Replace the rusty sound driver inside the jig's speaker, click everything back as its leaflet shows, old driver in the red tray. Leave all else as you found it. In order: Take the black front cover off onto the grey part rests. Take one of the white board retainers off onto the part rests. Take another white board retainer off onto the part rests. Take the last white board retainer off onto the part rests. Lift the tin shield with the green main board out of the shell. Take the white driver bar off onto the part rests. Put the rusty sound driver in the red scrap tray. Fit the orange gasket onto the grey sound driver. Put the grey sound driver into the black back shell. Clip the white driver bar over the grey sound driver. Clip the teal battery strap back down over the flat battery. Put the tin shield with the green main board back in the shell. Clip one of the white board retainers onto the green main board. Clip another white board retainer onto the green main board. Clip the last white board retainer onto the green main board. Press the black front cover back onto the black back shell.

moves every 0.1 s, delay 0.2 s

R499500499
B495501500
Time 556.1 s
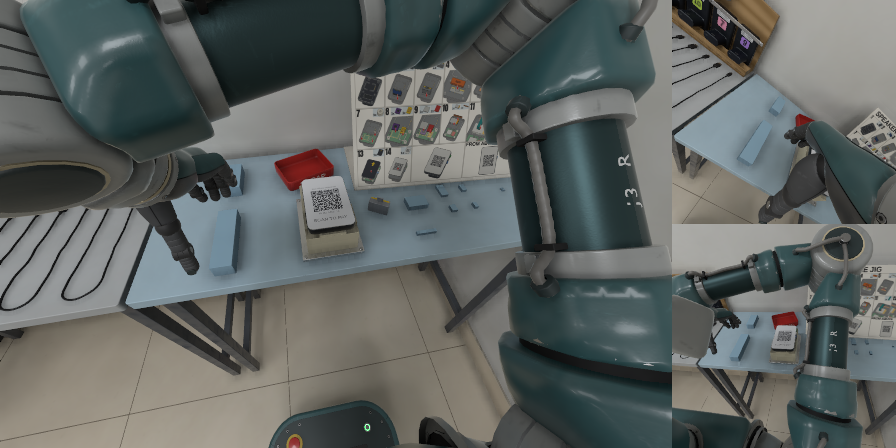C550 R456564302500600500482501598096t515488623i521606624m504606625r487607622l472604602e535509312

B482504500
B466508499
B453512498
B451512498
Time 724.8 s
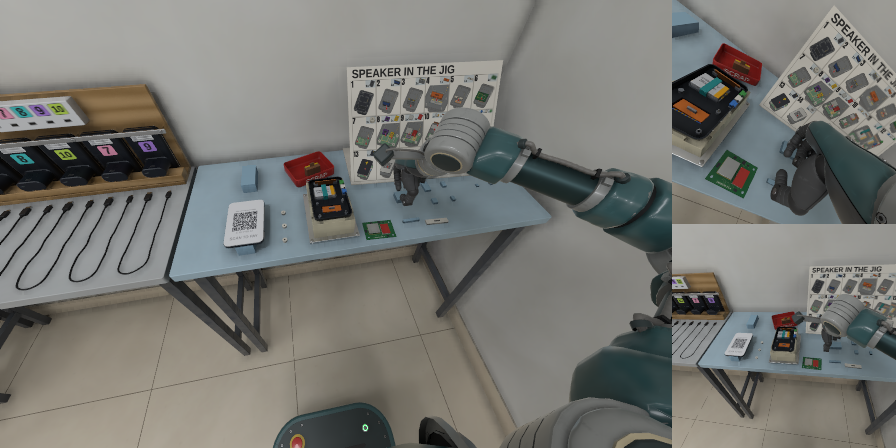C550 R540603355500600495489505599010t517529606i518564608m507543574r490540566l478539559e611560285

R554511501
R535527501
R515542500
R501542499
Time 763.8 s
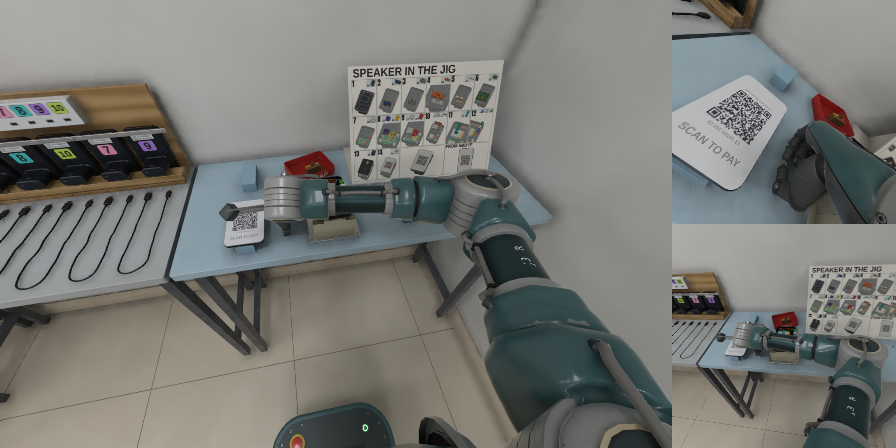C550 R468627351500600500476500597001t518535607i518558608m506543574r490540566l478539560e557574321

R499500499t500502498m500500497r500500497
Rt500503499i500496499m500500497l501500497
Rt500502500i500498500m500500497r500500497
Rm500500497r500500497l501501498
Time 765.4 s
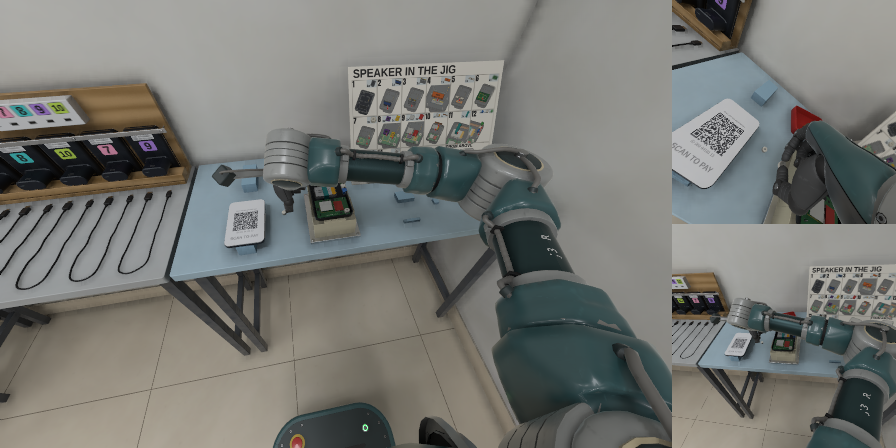C550 R474605353500600501476499597001t518534607i519556608m507543568r490541561l478540555e563564321

R551498510e545498477
R544499508e538499478
R532502506
R517508503
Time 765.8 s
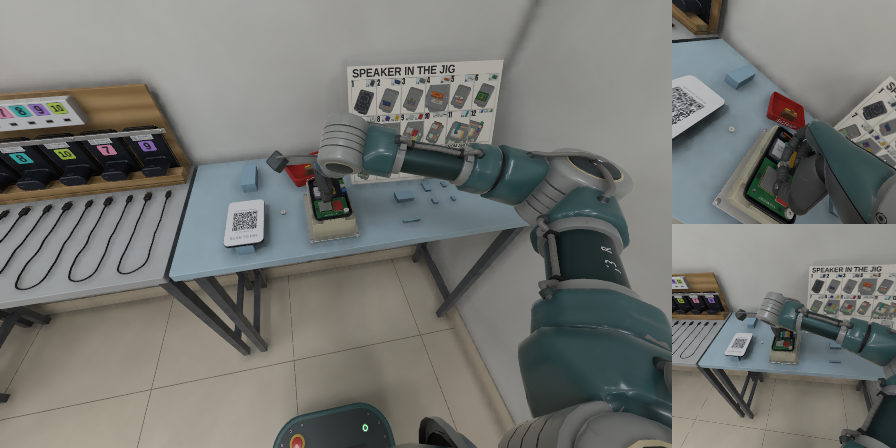C550 R495603357500600500476500597001t518534607i519556608m507543568r490541561l478540555e582562313

R506509501
hold
hold
hold
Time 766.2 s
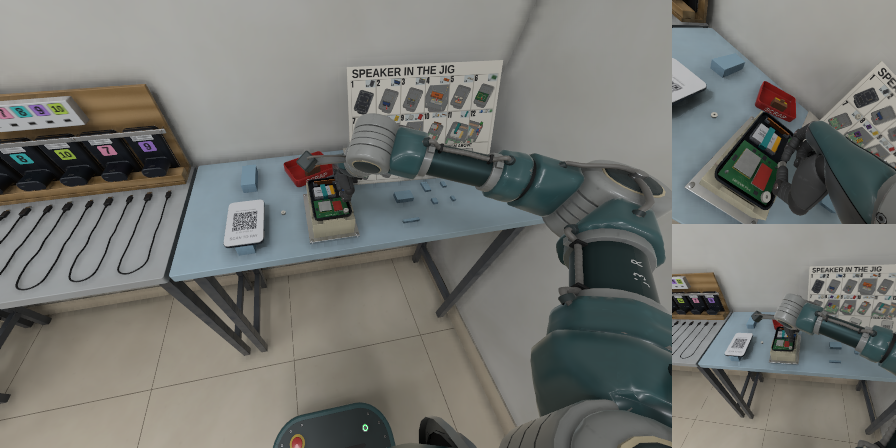C550 R503606359500600500475500597001t518534607i519556608m507543568r490541561l478540555e589563309

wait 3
Rt501503498i500498499
hold
hold
R500504499
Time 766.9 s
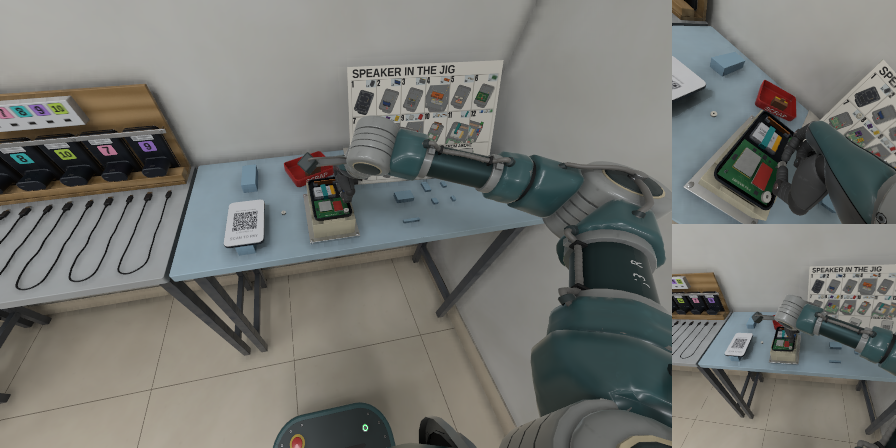C550 R504606359500600500476500597001t518534607i519556608m507543568r490541561l478540555e589563309

R500508500
R500509500
R499506500
hold
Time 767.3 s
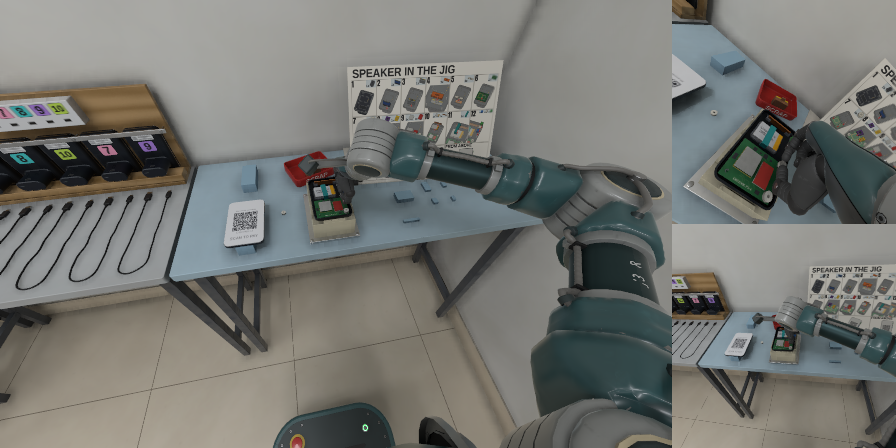C550 R504608359500600500476500597001t518534606i519557608m507543568r490541561l478540555e589564309

hold
hold
R499500499t500504499i501496499m500500501
Ri501496498
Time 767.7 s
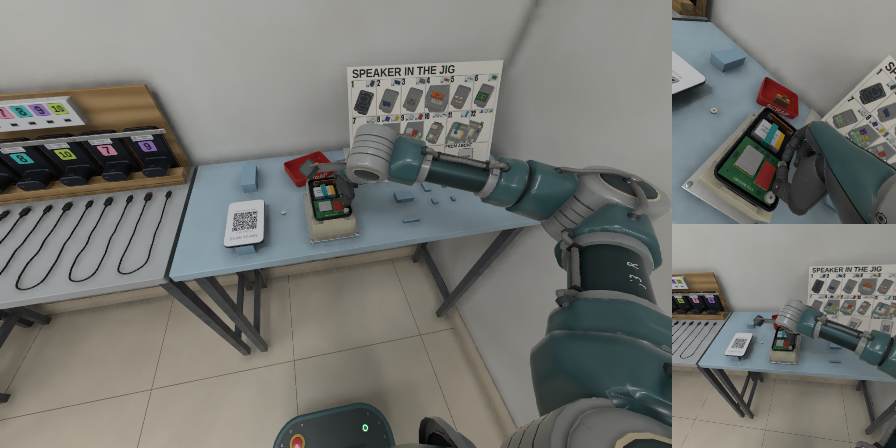C550 R504609360500600500476500597001t518534606i519557608m507543568r490541561l478540555e589564309

Rt500501499i500499499m500501500
Rt500499500i499501500m500500499
Rt500498500i499502500
Rt500497500i500503500
